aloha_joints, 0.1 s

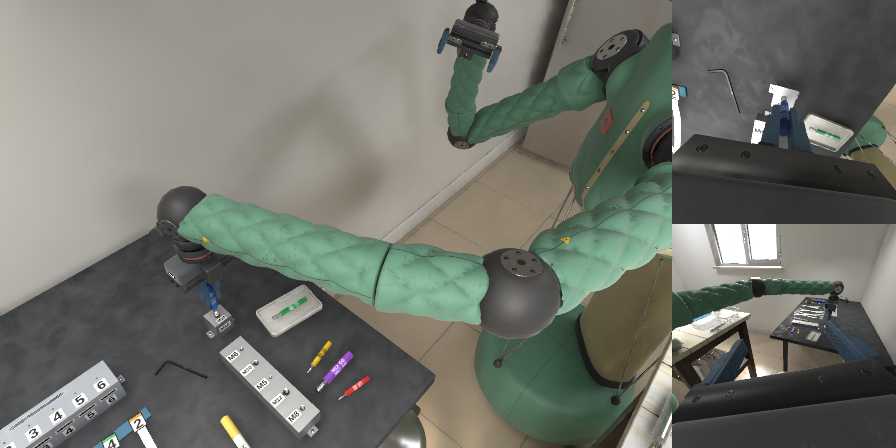R joints 38 25 -9 144 -96 69 -9, 513 -55 365, 23 97 -7, 95 -21 22, 110. L joints 95 45 -97 61 94 -89 163, 979 496 104, 0 0 -100, -55 -84 0, 11. Torso joints 595. Camera 661 1010 798, 11 -73 -68, -99 -14 -1
[1.663, 0.784, -1.690, 1.072, 1.649, -1.547, 2.847, 0.10, 0.670, 0.431, -0.154, 2.512, -1.670, 1.212, -0.156, 1.00, 0.595]

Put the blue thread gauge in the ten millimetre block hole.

[1.666, 0.785, -1.688, 1.074, 1.649, -1.551, 2.846, 0.08, 0.669, 0.431, -0.153, 2.512, -1.669, 1.212, -0.156, 1.00, 0.595]
